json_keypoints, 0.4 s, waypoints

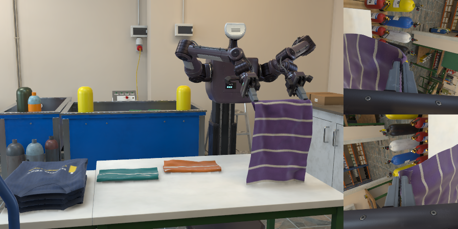R 724 -118 1166, 81 -1 -59, -59 0 -81, 3. L 727 105 1170, 81 -1 -59, 59 -1 81, 3. Base. Camera 2186 -712 1349, -97 16 -16, 16 99 0
{"right": {"points": [627.0, -117.2, 1237.0, 730.6, -118.4, 1175.3, 717.2, -118.4, 1157.1]}, "left": {"points": [630.7, 106.3, 1240.9, 734.4, 105.1, 1179.4, 720.5, 105.3, 1160.5]}, "base": [0.0, 0.0, 0.000]}

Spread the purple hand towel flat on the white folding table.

{"right": {"points": [580.3, -116.6, 1207.0, 681.6, -118.0, 1141.4, 665.4, -117.8, 1121.4]}, "left": {"points": [583.2, 108.7, 1210.2, 684.0, 107.5, 1143.9, 669.1, 107.8, 1125.5]}, "base": [0.1, -0.2, 0.000]}
